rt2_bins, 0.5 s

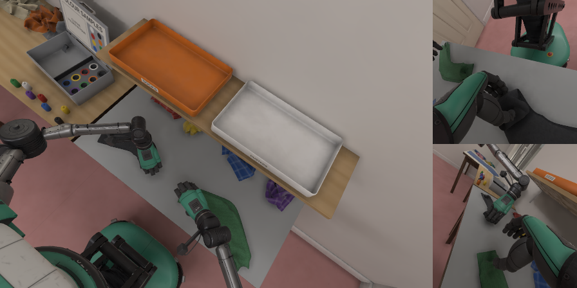R 430 -75 123, 12 32 -94, 32 88 34, 60, tips 15 9 124, 21 84 125, 4 85 125, -13 85 122, -28 86 110. L 470 155 29, 14 21 -97, 55 80 25, 44, tips 15 -17 125, 21 -76 125, 4 -77 125, -12 -77 122, -27 -79 109. Base. Camera 322 -179 978, 38 15 -91, 58 -81 11

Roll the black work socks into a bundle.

0 128 128 128 128 128 128 95 128 128 128 128 128 128 128 128 128 128 128 128 128 128 128 128 129 118 128 128 128 139 128 128 128 128 128 128 128 128 128 128 128 128 128 128 128 128 128 128
